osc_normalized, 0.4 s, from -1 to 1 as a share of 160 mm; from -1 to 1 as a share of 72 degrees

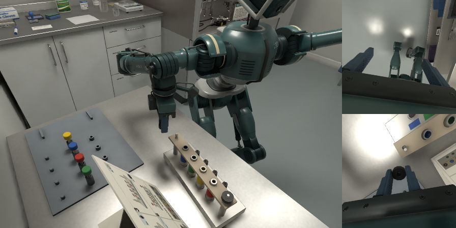R 302 -493 151, -1 -1 -100, 99 -13 -1, 29. L 377 177 289, 0 0 -100, 0 -100 0, 110. Base. Camera 775 -654 606, -72 28 -63, 35 94 3

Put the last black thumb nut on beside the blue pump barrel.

[0.140, 0.228, -0.007, 0.001, -0.002, 0.133, 1.00, 0.000, 0.000, 0.000, 0.000, 0.000, 0.000, -1.00, 0.000, 0.000, 0.000]
